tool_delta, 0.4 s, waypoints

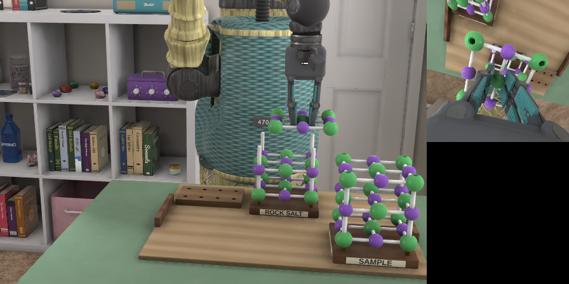R 189 281 1210, 0 100 0, -99 0 13, 25. Camera 490, 0 27 96, 100 -1 0

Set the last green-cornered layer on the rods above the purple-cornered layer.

R492531521499499500477
